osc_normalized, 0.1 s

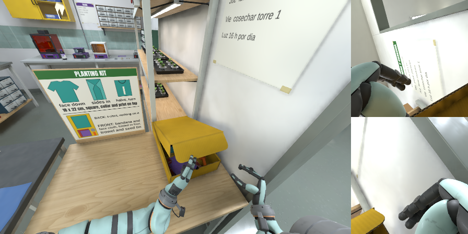R 238 -400 983, 99 14 5, 11 -93 36, 31, tips 6 3 104, 16 49 107, 2 45 104. L 335 -222 998, 65 -75 12, 33 14 -93, 79, tips 12 7 104, 17 -85 106, 4 -85 105. Base. Head -27 30. Camera 129 -42 1402, 71 -39 -58, -45 -89 5

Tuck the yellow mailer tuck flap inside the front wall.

[0.000, 0.000, 0.000, 0.000, 0.000, 0.000, 0.22, 0.000, 0.000, 0.000, 0.000, 0.000, 0.000, 0.000, 0.000, 0.000, -0.011, -0.006, 0.009, 0.039, 0.064, 0.006, -0.98, 0.000, 0.000, 0.000, 0.000, 0.000, 0.000, 0.000, 0.000, 0.000, 0.000, 0.000, 0.000, 0.000, 0.000]
